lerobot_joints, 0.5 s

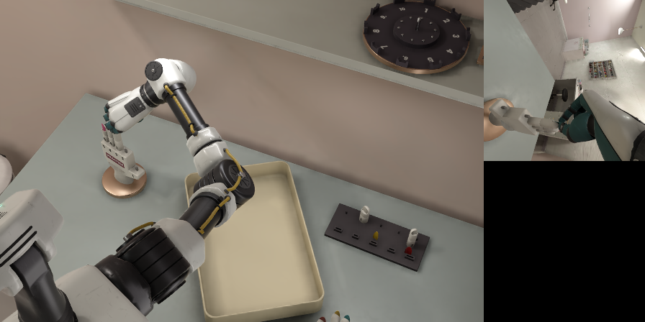R joints 27 54 75 99 -83 -115, 519 -459 1054, 64 10 -76, -8 100 6, 0, tips 13 42 123, 16 53 126, 6 45 63, -10 43 56, -22 41 51. Torso joints 446. Base. Camera -495 101 2290, 45 -44 -78, -71 -71 -1
{"j1.pos": 27.4, "j2.pos": 53.8, "j3.pos": 74.7, "j4.pos": 98.8, "j5.pos": -83.4, "j6.pos": -115.1, "grip.pos": 0, "thumb_x.pos": 12.8, "thumb_y.pos": 41.9, "thumb_z.pos": 123.3, "index_x.pos": 16.3, "index_y.pos": 52.9, "index_z.pos": 125.9, "middle_x.pos": 6.2, "middle_y.pos": 44.8, "middle_z.pos": 62.9, "ring_x.pos": -10.1, "ring_y.pos": 42.9, "ring_z.pos": 56.4, "little_x.pos": -21.9, "little_y.pos": 41.3, "little_z.pos": 51.2, "t1.pos": 446.0, "forward.pos": 0.0, "left.pos": 0.0, "turn_left.pos": 0.0}

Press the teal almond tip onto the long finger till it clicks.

{"j1.pos": 27.6, "j2.pos": 53.9, "j3.pos": 75.4, "j4.pos": 98.6, "j5.pos": -83.6, "j6.pos": -114.2, "grip.pos": 9, "thumb_x.pos": 14.1, "thumb_y.pos": 31.7, "thumb_z.pos": 124.0, "index_x.pos": 14.9, "index_y.pos": 66.0, "index_z.pos": 126.1, "middle_x.pos": 6.2, "middle_y.pos": 44.3, "middle_z.pos": 67.4, "ring_x.pos": -10.1, "ring_y.pos": 41.4, "ring_z.pos": 59.4, "little_x.pos": -22.0, "little_y.pos": 40.1, "little_z.pos": 54.8, "t1.pos": 446.0, "forward.pos": 0.2, "left.pos": 0.0, "turn_left.pos": 0.0}
